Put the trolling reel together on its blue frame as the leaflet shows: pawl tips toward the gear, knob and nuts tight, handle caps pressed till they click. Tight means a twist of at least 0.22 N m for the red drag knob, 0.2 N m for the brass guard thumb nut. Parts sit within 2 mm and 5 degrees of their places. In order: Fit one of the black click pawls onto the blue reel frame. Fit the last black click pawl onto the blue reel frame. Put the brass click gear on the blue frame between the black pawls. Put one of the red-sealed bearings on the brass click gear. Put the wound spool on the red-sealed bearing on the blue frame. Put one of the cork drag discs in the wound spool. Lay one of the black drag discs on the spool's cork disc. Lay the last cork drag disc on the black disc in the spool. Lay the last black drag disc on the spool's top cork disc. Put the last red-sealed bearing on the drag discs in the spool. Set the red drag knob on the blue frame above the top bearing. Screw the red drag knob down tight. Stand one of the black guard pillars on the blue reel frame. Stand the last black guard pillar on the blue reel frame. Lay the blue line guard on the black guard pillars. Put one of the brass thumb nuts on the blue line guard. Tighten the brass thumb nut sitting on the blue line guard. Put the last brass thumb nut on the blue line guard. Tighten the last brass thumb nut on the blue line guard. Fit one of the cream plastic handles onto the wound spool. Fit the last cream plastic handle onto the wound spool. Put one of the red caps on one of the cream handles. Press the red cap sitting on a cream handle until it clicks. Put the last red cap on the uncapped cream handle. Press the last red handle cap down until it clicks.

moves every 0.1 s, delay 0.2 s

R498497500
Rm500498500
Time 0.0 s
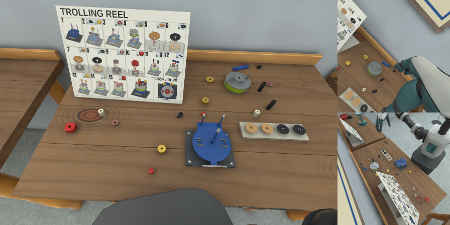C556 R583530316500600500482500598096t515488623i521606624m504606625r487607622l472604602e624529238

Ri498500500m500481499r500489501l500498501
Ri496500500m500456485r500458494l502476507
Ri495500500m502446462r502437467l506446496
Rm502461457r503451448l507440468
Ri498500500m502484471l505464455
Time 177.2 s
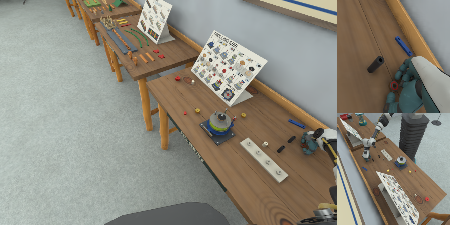C549 R663678347500600500533500594019t517523607i517570607m506544574r490541566l479539560e606599268

Rm500500497
Rt500501500i499503501m500500502r500500502l500500501
R497498499t500500501i499505501r500500502l500500502
Rt501504501i500497501r500500502
Ri500496501
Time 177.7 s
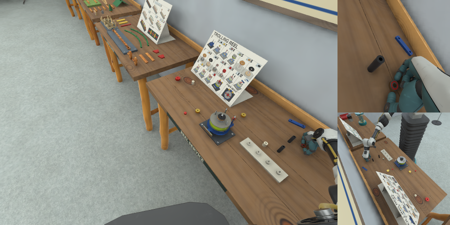C549 R663678347500600500534500594017t517524606i517568607m506544574r490540565l479539559e605599268

Rt501504500
Rt500503500i500496500
Ri500496500
Rt500502500i500496500
Rt500499500i500499500
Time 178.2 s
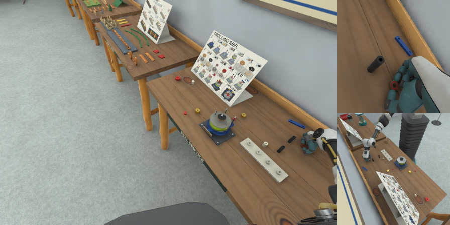C549 R663678347500600500534500594009t517529606i518563607m506544574r490540566l478539559e606599268

Rt500501499i500498499m500500498r500500499l501500499
Rt500502499m500500497r500500497l501500497
Rt501504499i501497499m500500497
Ri501496499m500500497r500500497l500500497
Rm500500497r500500497
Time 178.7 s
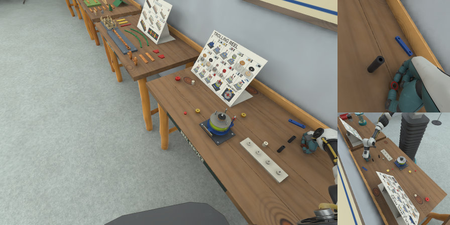C549 R663678347500600500534500594008t517530606i518562607m506544572r490540564l479539557e605599268

Rm500500497l500500498
Ri500496499m500500497r500500497l500501498
R497497499
R498495499m500500497r500501498l500501498
R498492499
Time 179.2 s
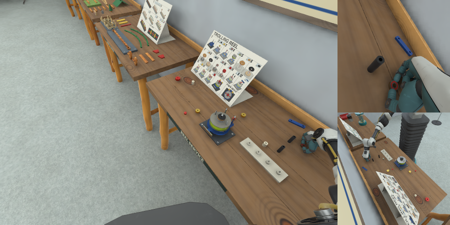C549 R663678347500600500534500594007t518531606i518562607m506544567r490540559l478540554e606599268

R498486499
R496477499m500501499r500501499
R491468500500501500500
R480463503
R469462506
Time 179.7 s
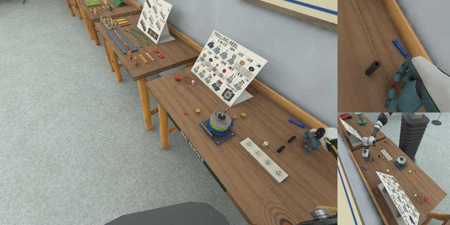C549 R662670347500600500534500594008t518531606i518562608m506545564r490542557l478541552e611595261

R458467509
R451473511
R448480511
R446483512
R447486511
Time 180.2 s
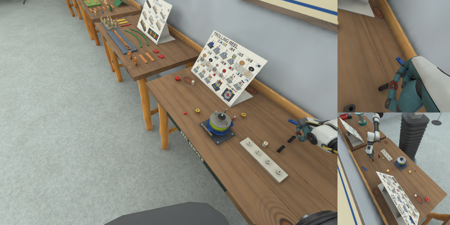C549 R641656352500600500534500594008t518531606i518562608m506545564r490542557l478541552e619580253

R446486512
R447487512
R447487513
R448488513
R448488513
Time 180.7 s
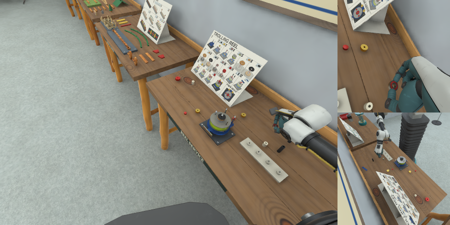C549 R615650358500600500535500594008t518531606i518562608m506545564r490542557l478541552e613594254

R447488513
R447488513
R447488512
R447488512
R448489512
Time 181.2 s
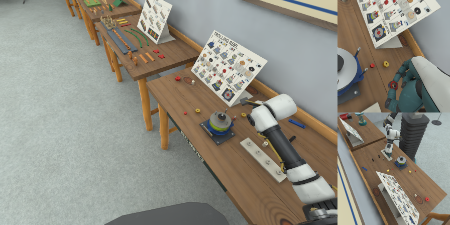C549 R591645364500600500534500594008t518531606i518562608m506545564r490542557l478541552e595613261

R449490512
R455494511
R464499508
R479506504
R492510501t499502498
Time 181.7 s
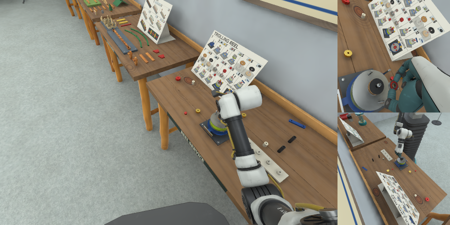C549 R565641370500600500534500594008t518531606i518562608m506545564r490542557l478541552e560627274

R499507499
hold
hold
hold
hold
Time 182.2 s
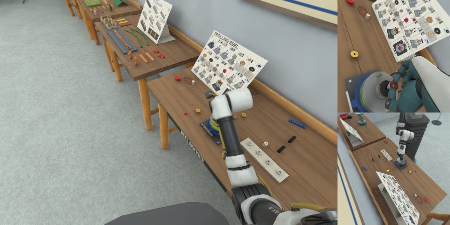C549 R563644371500600500534500594008t518531606i518562608m506545564r490542557l478541552e557628274

hold
R499500499
R499502499
R499503499
R499502499
R499501499
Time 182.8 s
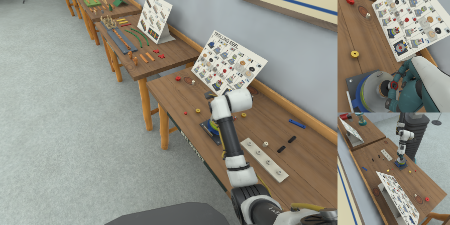C549 R563645370500600500534500594008t518531606i518562608m506545564r490542557l478541552e557628274

R499501499
R499501499
R499502499
R499503499
R499504499
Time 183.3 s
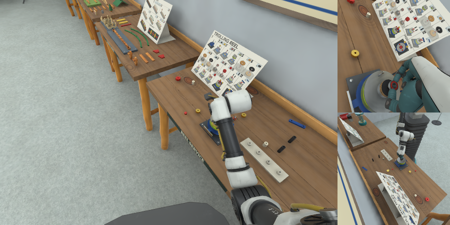C549 R563647370500600500534500594008t518531606i518562608m506545564r490542557l478541552e557628273

R499503499
R499502499
R499502499
R499502499
R499503499
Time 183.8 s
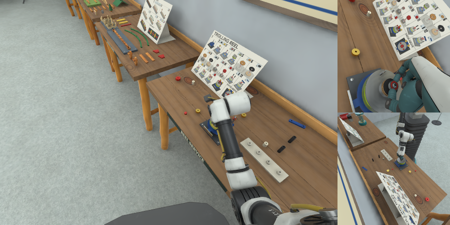C549 R563648370500600500534500594008t518531606i518562608m506545564r490542557l478541552e557628272

R499504499
R499503500t499501500i501495498
hold
hold
hold
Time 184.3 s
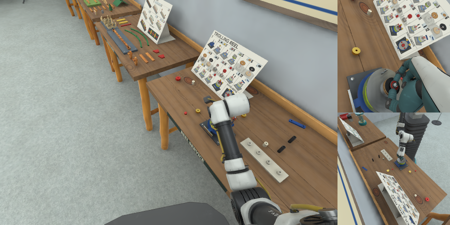C549 R563650371500600500534500594007t517531606i518562608m506545564r490542557l478541552e556629272

R499497499i500497499
R499496499t501500500i500499500
R499494499t500498500i500502500
R499490499t500495500i500504500
R500480500500498500500t499493501i499506499m500499503r500500502l500500502
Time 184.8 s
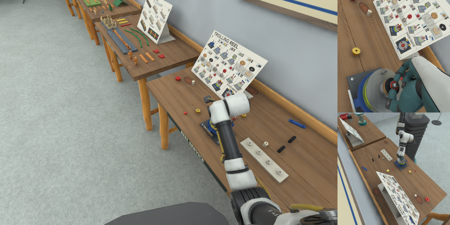C549 R563650370500600500534500594009t517530607i518563608m506545564r490542557l478541552e557629272

R501472503500496500500t500496500m500499506r500498503
R504472512500492500500m500500506r500499506l501499505
R507478521500489500500i500501500m500500506
R511486531500486499500m500500504r500500504l500500503
R513491538500484500500m500500503l500500502
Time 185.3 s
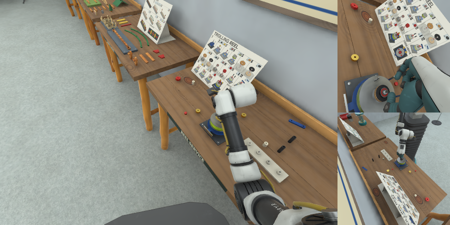C549 R565639375500600500524500597017t517525607i517569607m506544571r490540563l479540557e561624279

R513494541500483500500r500500502
R513496538501484500500m500500501
R509501528501489500500l500499501
R505506516501494500500
R502505506501497499500
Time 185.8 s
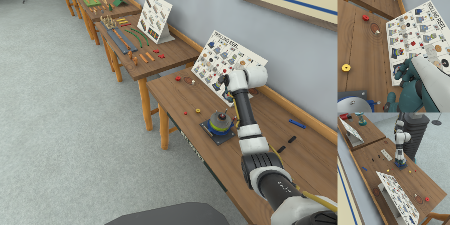C549 R571637394500600499498501600017t517525606i517569607m506544574r490540566l479539559e565613294

hold
hold
hold
hold
Rt500500501i499501502
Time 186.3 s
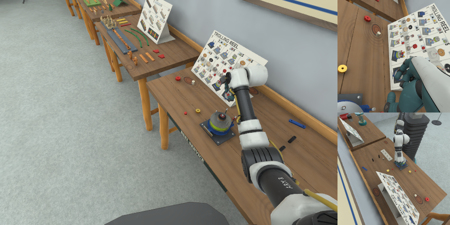C549 R572639396500600500496500600017t517525606i517569607m506544574r490540566l478539560e565612295

Rt501494509i498508511
Rt501482517i498522517
Rt500471515i499528513
Rt500472507i500522505
Rt498482500i501512499
Rt498492498i501505498
hold
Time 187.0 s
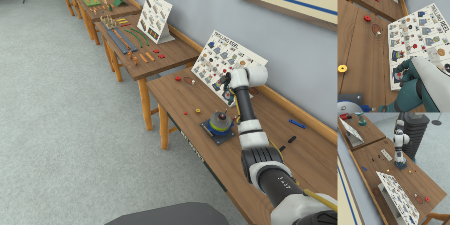C549 R572639396500600500496500600066t517492624i515602625m506544574r490540566l478539560e565612295

hold
hold
B504501501
B510502504
B517503506
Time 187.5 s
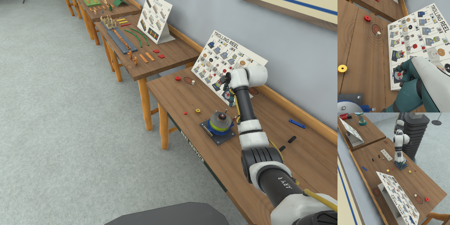C549 R572639396500600500496500600070t515488623i516601625m506544574r490540566l478539560e564612296

B523504508
B529505510
R498500502 B534506511
B538506513
B541507514
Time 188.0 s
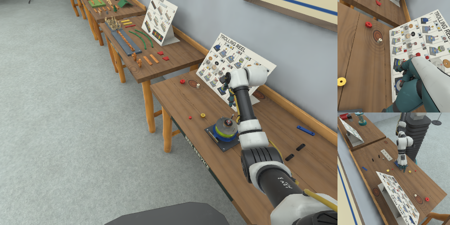C549 R572639396500600500496500600070t515488623i516601625m506544574r490540566l478539560e563612298

B544508515
B546509516
B547509517
B548509516
B546508516
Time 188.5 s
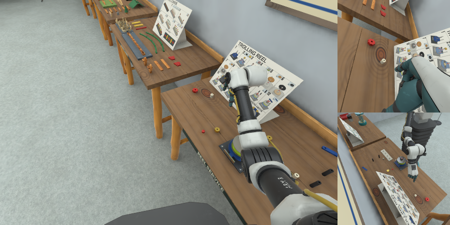C549 R572639396500600500496500600070t515488623i516601625m506544574r490540566l478539560e564612296

B545508516
B542507514
B539507513
B533506512
B529505510
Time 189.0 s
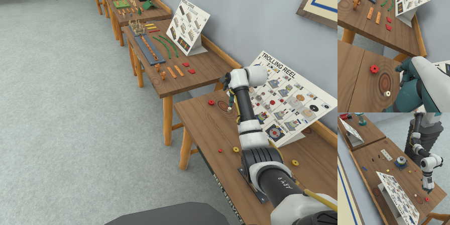C549 R572639396501600500496500600070t515488623i516601625m506544574r490540566l478539560e565612295

B524504508
B518503506
B511502504
hold
hold
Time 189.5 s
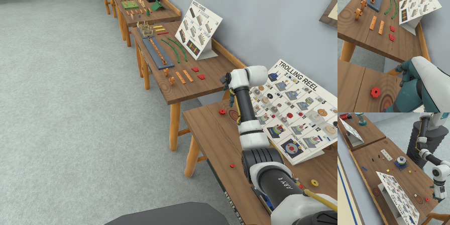C550 R572639395501600500496500600070t515488623i516601625m506544574r490540566l478539560e565612294

hold
hold
hold
hold
hold
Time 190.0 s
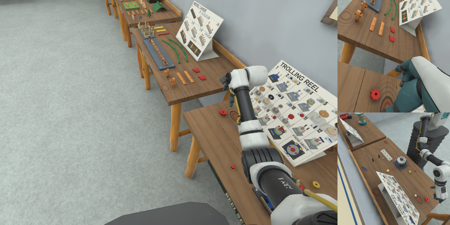C549 R572639396500600500496500600070t515488623i516601625m506544574r490540566l478539560e564612296

hold
hold
hold
R499498499
hold
